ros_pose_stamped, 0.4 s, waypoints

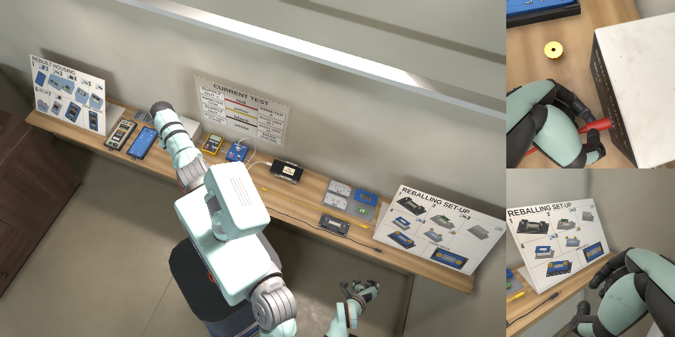R 344 -317 253, 39 55 -74, 85 -53 5, 10, tips 15 23 90, 15 56 92, 5 37 62. L 123 652 22, 76 -8 -65, 52 -54 67, 1, tips 12 -30 90, 16 -48 92, 5 -38 53. Base. Camera -143 -327 1592, 27 39 -88, 84 -54 1
right_pose: {position: {x: 0.3437, y: -0.3171, z: 0.2534}, orientation: {x: -0.811, y: -0.458, z: -0.329, w: 0.156}}
right_gripper: {position: 0.0104}
right_thumb: {thumb_x: 0.0146, thumb_y: 0.0232, thumb_z: 0.0904}
right_index: {index_x: 0.0146, index_y: 0.0558, index_z: 0.0918}
right_middle: {middle_x: 0.0052, middle_y: 0.0366, middle_z: 0.0623}
left_pose: {position: {x: 0.1230, y: 0.6523, z: 0.0221}, orientation: {x: 0.804, y: 0.421, z: 0.351, w: 0.231}}
left_gripper: {position: 0.0006}
left_thumb: {thumb_x: 0.0124, thumb_y: -0.0296, thumb_z: 0.0900}
left_index: {index_x: 0.0155, index_y: -0.0476, index_z: 0.0923}
left_middle: {middle_x: 0.0052, middle_y: -0.0379, middle_z: 0.0527}
base: {forward: 0.0000, left: 0.0000, turn_left: 0.000}

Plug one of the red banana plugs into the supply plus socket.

right_pose: {position: {x: 0.3540, y: -0.2465, z: 0.1909}, orientation: {x: -0.871, y: -0.366, z: -0.304, w: 0.118}}
right_gripper: {position: 0.0105}
right_thumb: {thumb_x: 0.0150, thumb_y: 0.0225, thumb_z: 0.0911}
right_index: {index_x: 0.0146, index_y: 0.0559, index_z: 0.0918}
right_middle: {middle_x: 0.0052, middle_y: 0.0371, middle_z: 0.0621}
left_pose: {position: {x: 0.1210, y: 0.6525, z: 0.0218}, orientation: {x: 0.804, y: 0.421, z: 0.350, w: 0.232}}
left_gripper: {position: 0.0035}
left_thumb: {thumb_x: 0.0123, thumb_y: -0.0268, thumb_z: 0.0902}
left_index: {index_x: 0.0152, index_y: -0.0499, index_z: 0.0922}
left_middle: {middle_x: 0.0052, middle_y: -0.0380, middle_z: 0.0530}
base: {forward: 0.0001, left: 0.0001, turn_left: -0.001}
